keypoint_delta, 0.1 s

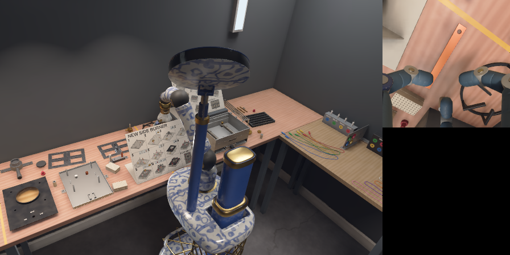R -88 1115 1557, 0 100 -1, -58 1 81, 39, tips 0 -28 133, 24 14 133, -23 14 133. Base. Camera 1202, 5 57 82, 100 -8 0

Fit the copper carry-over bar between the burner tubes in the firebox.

R502528499502500497497500504t500501499i501501500m499500500 B500500500
